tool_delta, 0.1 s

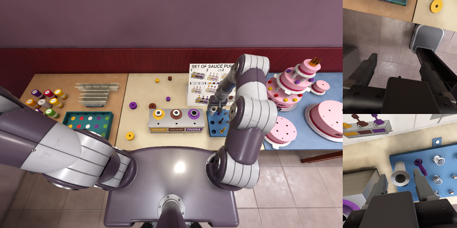R 280 787 457, 0 100 0, 100 0 1, 57. L -414 565 134, 0 100 0, 100 0 1, 94. Base. Head 0 62. Camera 882, 0 88 47, 100 0 0

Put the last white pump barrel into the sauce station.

R500500500500500500478
